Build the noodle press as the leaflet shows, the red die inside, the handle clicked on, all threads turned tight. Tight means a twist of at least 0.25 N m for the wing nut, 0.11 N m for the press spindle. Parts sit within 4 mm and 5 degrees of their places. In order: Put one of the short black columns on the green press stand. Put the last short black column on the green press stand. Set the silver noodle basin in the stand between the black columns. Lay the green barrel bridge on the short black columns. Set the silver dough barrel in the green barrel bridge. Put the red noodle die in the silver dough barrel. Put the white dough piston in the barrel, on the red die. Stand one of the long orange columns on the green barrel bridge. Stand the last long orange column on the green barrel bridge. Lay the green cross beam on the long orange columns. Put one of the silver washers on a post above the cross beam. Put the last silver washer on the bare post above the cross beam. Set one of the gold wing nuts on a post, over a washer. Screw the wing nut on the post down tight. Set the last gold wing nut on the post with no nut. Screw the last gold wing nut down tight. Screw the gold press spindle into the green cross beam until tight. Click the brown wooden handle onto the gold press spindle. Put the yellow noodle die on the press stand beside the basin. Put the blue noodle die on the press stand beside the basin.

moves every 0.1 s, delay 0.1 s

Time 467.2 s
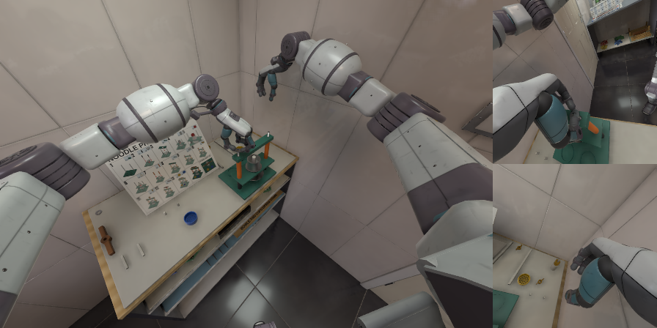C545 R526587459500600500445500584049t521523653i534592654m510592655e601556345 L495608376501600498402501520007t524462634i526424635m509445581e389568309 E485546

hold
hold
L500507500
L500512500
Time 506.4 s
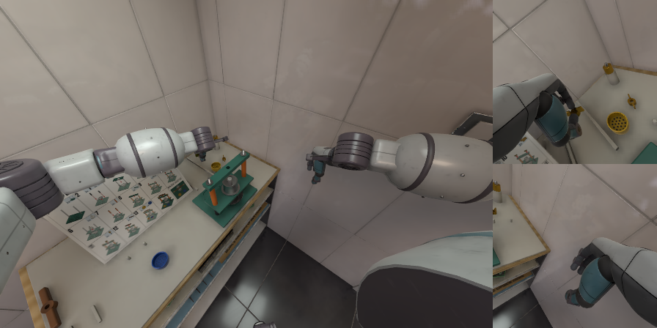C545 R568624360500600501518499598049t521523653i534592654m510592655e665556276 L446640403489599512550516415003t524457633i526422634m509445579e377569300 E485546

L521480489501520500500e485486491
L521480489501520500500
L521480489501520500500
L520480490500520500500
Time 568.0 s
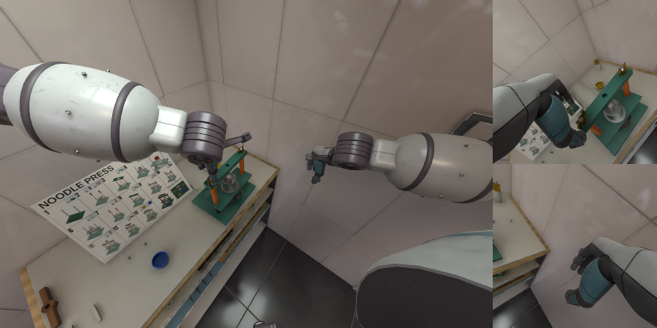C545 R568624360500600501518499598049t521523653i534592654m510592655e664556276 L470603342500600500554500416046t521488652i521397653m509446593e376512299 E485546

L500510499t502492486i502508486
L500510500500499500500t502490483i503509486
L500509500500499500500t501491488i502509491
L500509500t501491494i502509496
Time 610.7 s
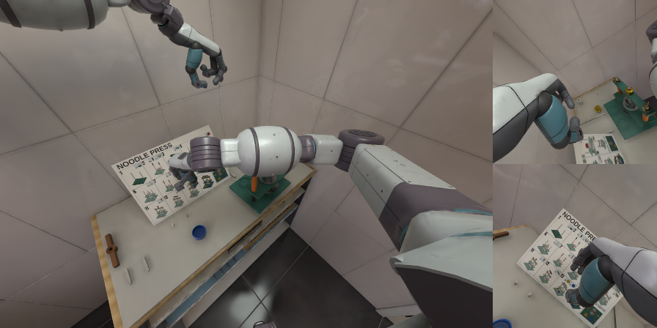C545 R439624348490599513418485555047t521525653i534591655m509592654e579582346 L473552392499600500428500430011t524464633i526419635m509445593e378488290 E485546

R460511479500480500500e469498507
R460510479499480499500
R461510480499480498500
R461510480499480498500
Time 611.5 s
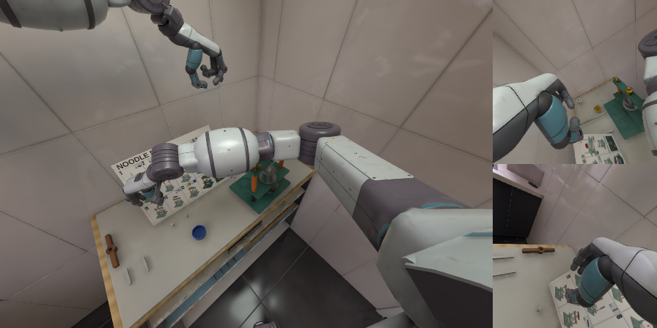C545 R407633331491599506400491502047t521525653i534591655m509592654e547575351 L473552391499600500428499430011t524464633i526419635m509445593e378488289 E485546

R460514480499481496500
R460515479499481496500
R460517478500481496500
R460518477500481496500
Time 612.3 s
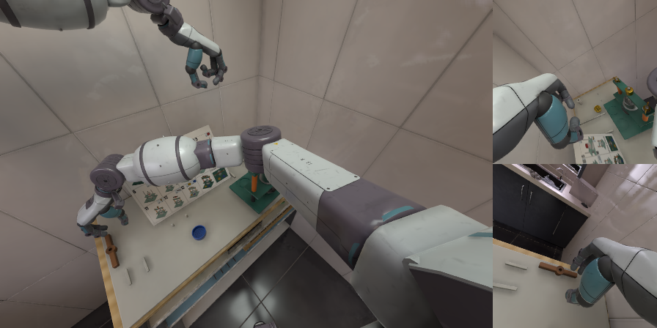C545 R375648313502600501414502449047t521525653i534591655m509592654e503580338 L473552391499600500428499430011t524464633i526419635m509445593e378488289 E485546

R474521482500487500500e463512474
R483516487499490500500
R492508495
hold
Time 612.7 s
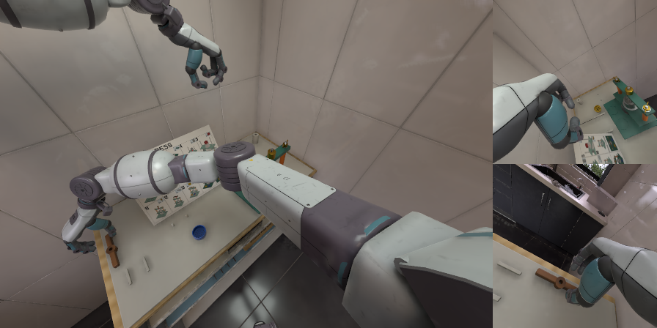C545 R365656306503600500424503435047t521525653i534591655m509592654e491584330 L473552392499600500428500430011t524464633i526419635m509445593e378488289 E485546

hold
hold
hold
hold
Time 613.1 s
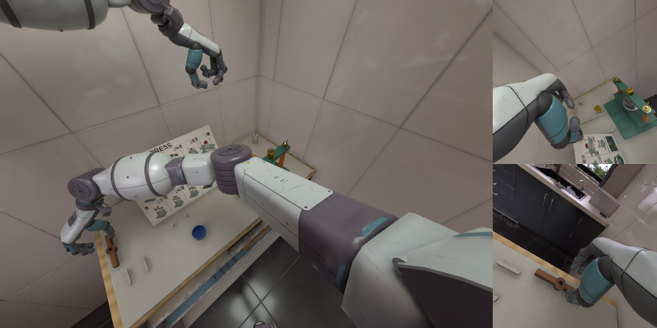C545 R365656306503600501424502435047t521525653i534591655m509592654e491584330 L473552392499600500428499430011t524464633i526419635m509445593e378488289 E485546

R504507497
R508514494500500501500t501507499i500496499m500497499
R510519493t500501500i500498500m500499500
R508519495500500502500t500504500i500498500m500498500e510519497
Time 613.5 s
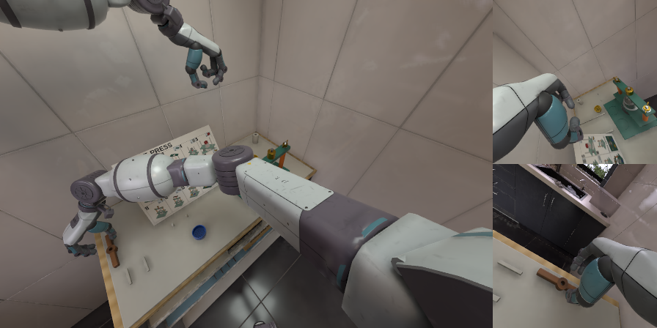C545 R367660305502600501424502435042t522528653i534589654m509590654e494587330 L473552392500600500429500430011t524464633i526419635m509445593e378488290 E485546

R505519497t501512498i499494499m500494499e508523493
R503518497t500500501i500499500m500500501e505521492
R501514499t500496501i500502501m500501501
R500512500i501504501
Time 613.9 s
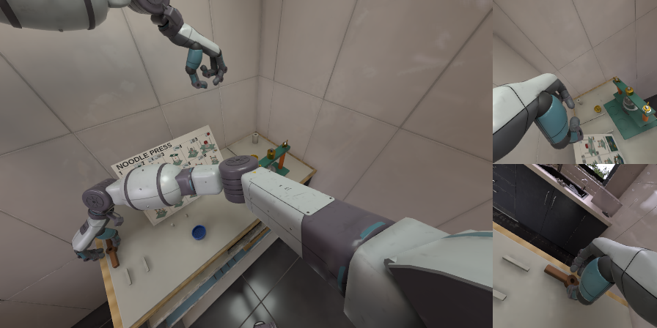C545 R368667303500600501424501435035t522532653i533586654m509588654e496595327 L473552391499600500428499430011t524464633i526419635m509445593e378488289 E485546

R500508500
R500503499
hold
hold
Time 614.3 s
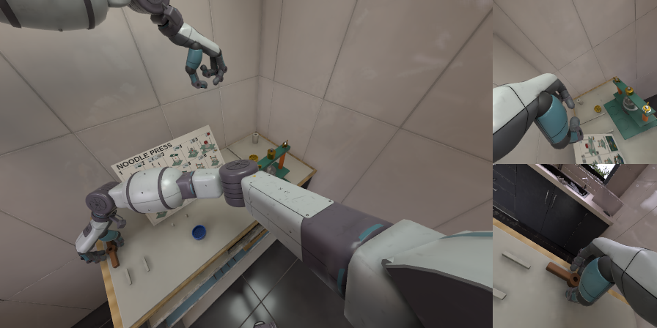C545 R368669303500600501424501435042t521527653i534589655m509589655e496596326 L473552392499600500428500430011t524464633i526419635m509445593e378488289 E485546

hold
Rt500503500i500497500m500498500
Rt500506500i500494500m500495500
Rt500506500
Rt500506500i500494500m500495500
Rt500505500i500499500m500495500
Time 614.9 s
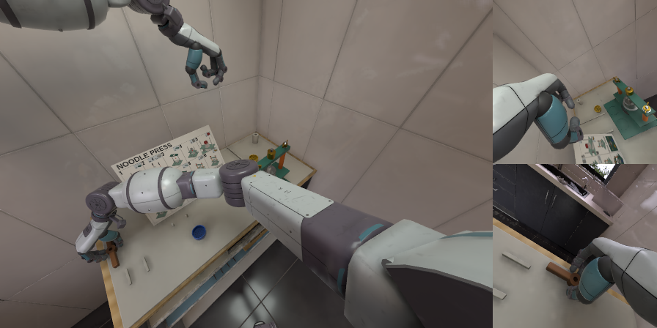C545 R368669303500600501424501435032t522532654i534586655m509584655e496596327 L473552392499600500428500430011t524464633i526419635m509445593e378488289 E485546

Rt500505500m500495500
Rt500506500m500495500
Rt500506499m500499500
Rt501511497i499491498m500496498
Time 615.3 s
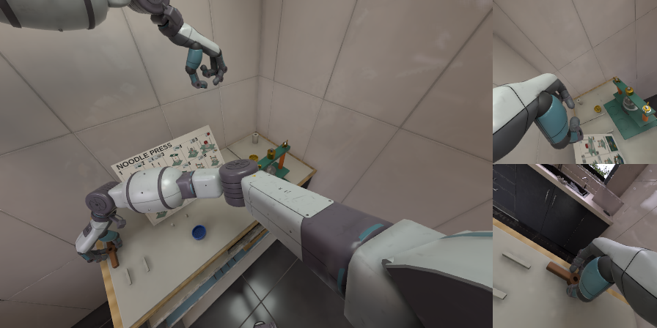C545 R368669303501600501424501435029t522535654i534587655m509580655e496595327 L473552392499600500428499430011t524464633i526419635m509445593e378488289 E485546

Rt502521493i498485496m499491496
R500499500t502528490i498481495m499485494
R501490501t501525491m499484493
R502478502t500523492
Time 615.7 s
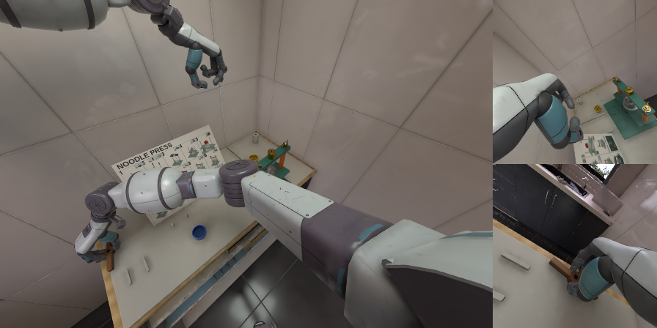C545 R369667303501600501424501435021t524540652i534582655m508580654e497595327 L473552391500600500429500430011t524464633i526419635m509445593e378488289 E485546

R502466502500501500500t499521493i498487496m500486494
R505460503500502499500t499516495i498490497m500489496e505477515
R512454507501504498500e512470522
R520451513503507497500t499518494
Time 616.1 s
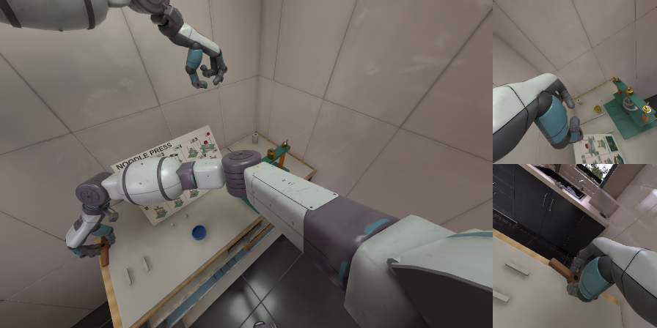C545 R371653305502600502422502437022t523538653i534581654m509579654e500586333 L473552392499600500428500430011t524464633i526419635m509445593e378488289 E485546

R529454517503510495500t499522493i498489497m499488495 L500501500
R536459521504512495500t500525492i498488497m499486495
R541464524503513495500t500526491i498487496m500486494
R544468525502514496500e541472524
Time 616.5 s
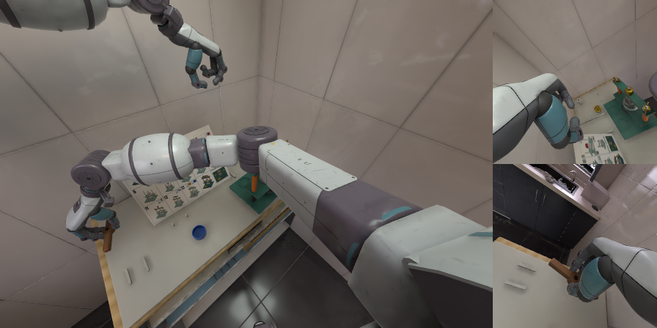C545 R385635313508599507414510451021t522539653i533581654m508579654e513574344 L473552391500600500428500430011t524464633i526419635m509445593e378488289 E485546

R546472525501514496500e544474521
R547474525501514497500e548478518
R549477525500514498500e552484515
R551480525500513500500e555487513
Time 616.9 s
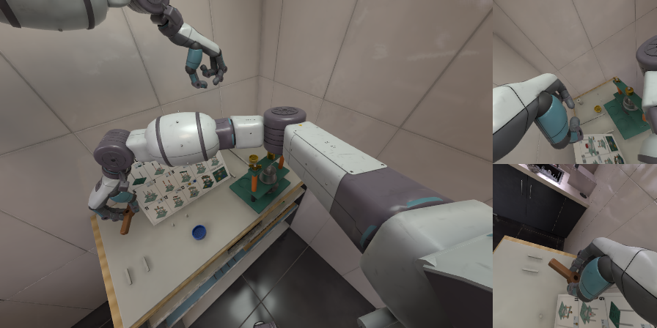C545 R404625323513599506406514469021t522539653i533581654m509579654e532565352 L473552392500600500428500430011t524464633i526419635m509445593e378488289 E485546

R552481526499513501500e558489510
R552482526499514501500e559490506
R552483525499514501500e560490502
R552484524499514501500
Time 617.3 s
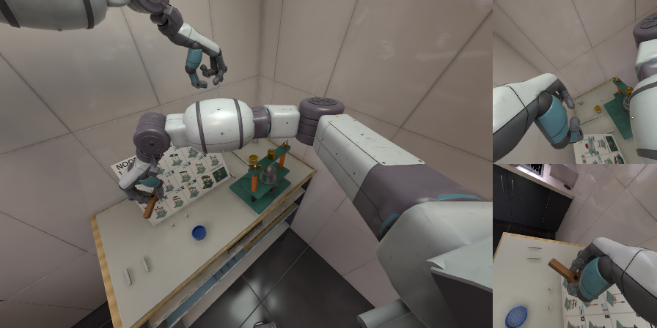C545 R426617332511599503401511488021t522539653i533581654m509579654e557561354 L473551391500600500428500430011t524464633i526419635m509445593e378488289 E485546

R552483525500514501500
R552484525500514501500
R552484525500513501500e558489490
R552484525499514501500t499523492i499489497e556488487
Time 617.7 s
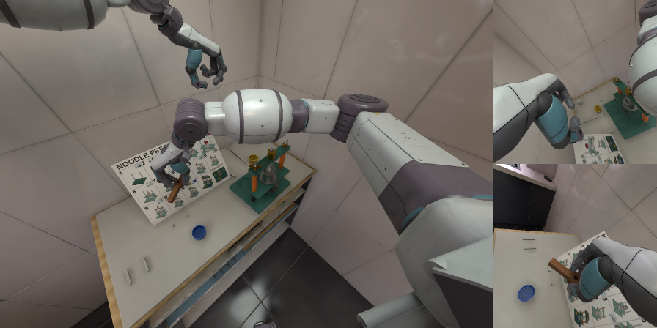C545 R447610343509600501401509508021t522539653i533581654m509579654e582558351 L473552391500600500428500430011t524464633i526419635m509445593e378488289 E485546

R552483525500514501500t498520494i499491498m499488495e555487484
R553484525500514500500t499521493i499490497m499487495
R553484525500514500500t498517495i499492498m499489496
R552484524500514500500t499519494m500488495
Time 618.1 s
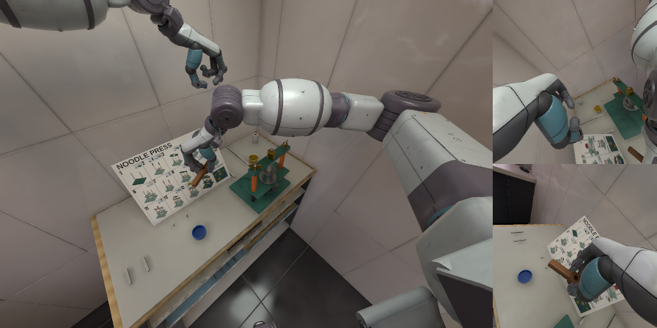C545 R468604353507600499404507527022t521538653i534581654m509579654e604553344 L473552392500600500428500430011t524464633i526419635m509445593e378488289 E485546

R552485524500514501500t499517494m500489495e548489475
R553485524500514501500t500519494m500488495e548488473
R554485523500514501500t499518494i499493498m499489495e547489470
R555487521501514501500t500519494m499488495e544492468
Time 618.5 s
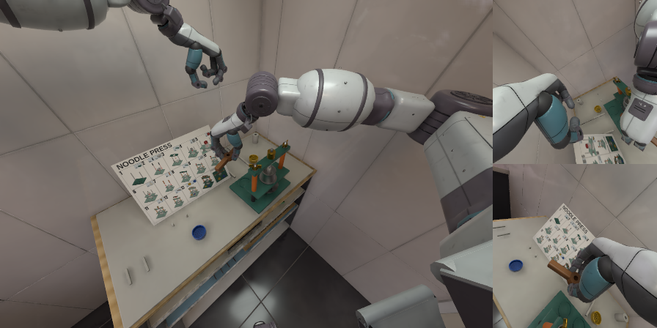C545 R490598362505600498411505546022t521538653i534580654m509579654e624549332 L473552391500600500428500430011t524464633i526419635m509445593e378488289 E485546

R555488521501514502500t500518494m499489495e543492465
R556491520501514502500t500518495
R555493518501514502500m500489496
R552495515501514502500
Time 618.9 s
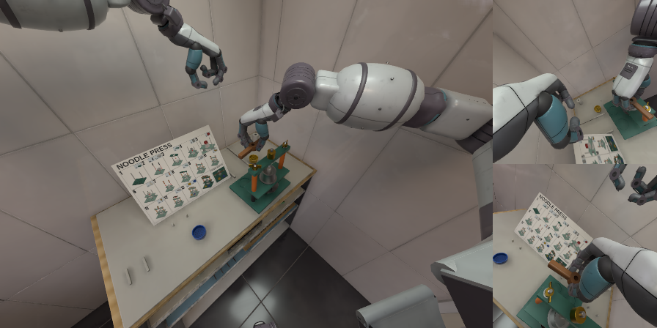C545 R512593370501600499422502563022t521538653i534580654m509579654e641547317 L473552392500600500428500430011t524464633i526419635m509445593e378488289 E485546

R541498511501511501500
R529499507501507500500
R514500503501504500500t500520494m499488495
Rt500518494m499489495
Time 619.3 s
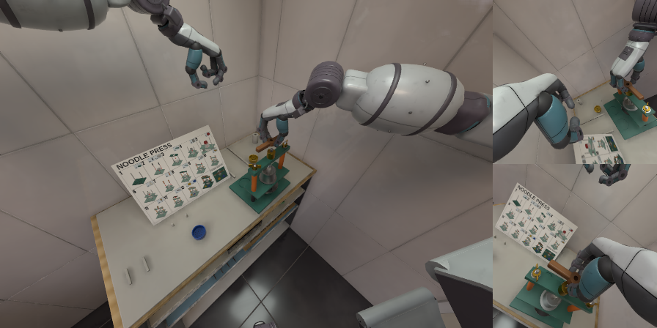C545 R525593374499600500430499571022t521538653i534580654m509579654e649546308 L473552392499600500428500430011t524464633i526419635m509445593e377488289 E485546

hold
Rt500518495
R500500500
R501500500
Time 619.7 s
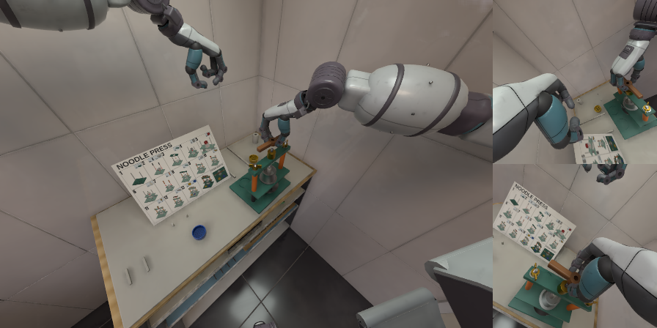C545 R525593374499600501430499572022t521538653i534580654m509579654e649546307 L473552392500600500428500430011t524464633i526419635m509445593e378488289 E485546

R501501500500499500500
R501505500500496500500
R501509499501494501500
R501511499501494501500
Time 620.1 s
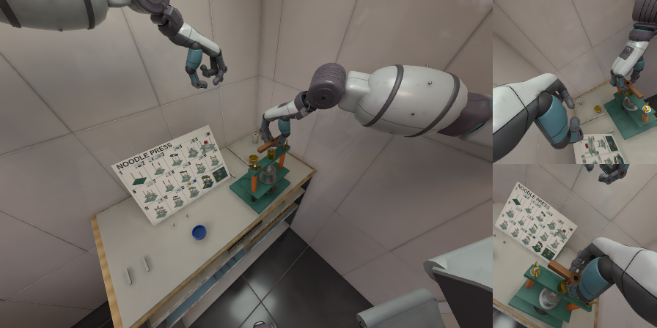C545 R526595373499600501427499568022t521538653i534580654m509579654e650547307 L473552392499600500428500430011t524464633i526419635m509445593e378488289 E485546

R502510499500495501500
R501509500
R501509500
R500508500
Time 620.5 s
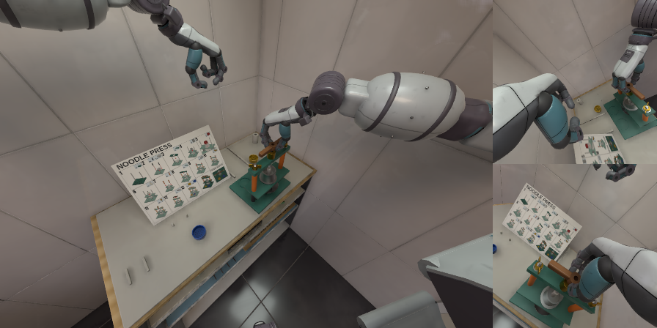C545 R526599373498600501424498565022t521538653i534580654m509579654e650548306 L473552392499600500428500430011t524464633i526419635m509445593e378488289 E485546

R500507500
R500505500
hold
hold
